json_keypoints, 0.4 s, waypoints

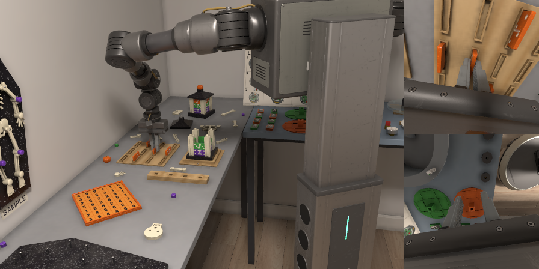R 463 -340 190, 0 0 -100, -95 30 0, 34. L 466 457 29, 0 0 -100, 50 87 0, 8. Base. Camera -998 624 655, 90 -22 -37, -26 -96 -5
{"right": {"points": [463.2, -340.5, 309.5, 489.4, -348.0, 189.5, 437.5, -331.8, 189.5]}, "left": {"points": [466.2, 457.4, 148.6, 473.2, 469.4, 28.5, 459.3, 445.2, 28.6]}, "base": [0.0, 0.0, 0.000]}

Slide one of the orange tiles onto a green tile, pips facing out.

{"right": {"points": [463.2, -340.7, 309.4, 489.4, -348.2, 189.4, 437.5, -332.0, 189.4]}, "left": {"points": [466.5, 457.2, 152.5, 471.5, 466.0, 32.5, 461.5, 448.4, 32.5]}, "base": [0.1, 0.0, -0.001]}
